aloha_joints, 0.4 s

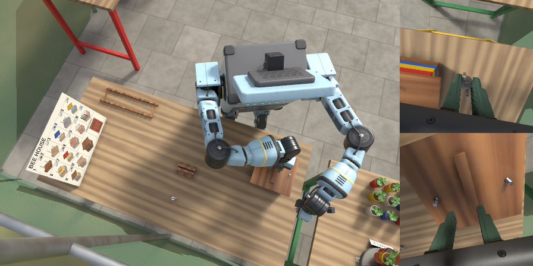R joints 119 2 -97 103 -92 90 -52, 393 45 206, 21 -12 -97, 48 88 0, 34. L joints 119 19 -104 68 -76 83 109, 590 123 217, 1 -1 -100, 88 -47 1, 16. Torso joints 472. Base. Camera 659 -291 1540, -34 -1 -94, 7 100 -3
[2.078, 0.324, -1.823, 1.186, -1.325, 1.456, 1.903, 0.15, 2.071, 0.041, -1.700, 1.794, -1.602, 1.566, -0.900, 0.31, 0.472, 0.000, 0.000, 0.000]

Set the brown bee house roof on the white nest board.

[2.126, 0.433, -1.833, 1.472, -1.334, 1.429, 2.150, 0.00, 2.108, 0.316, -1.675, 1.941, -1.492, 1.596, -0.708, 0.31, 0.472, 0.000, 0.000, 0.000]
